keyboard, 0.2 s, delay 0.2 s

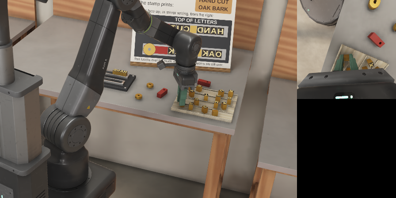R 185 917 1527, 0 100 0, -22 0 98, 17. Camera 1800, 4 52 86, 100 -7 0

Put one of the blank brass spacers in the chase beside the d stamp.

> a1 r16 w1 x6
